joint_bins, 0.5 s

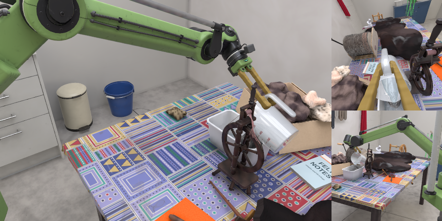R joints -46 56 112 -55 88 88, 859 539 1036, 61 -54 -58, -66 -75 2, 18. Torso joints 266. Camera 694 -264 1494, -17 83 -53, 98 18 -2

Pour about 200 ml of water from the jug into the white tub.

129 128 127 131 127 127 0 128
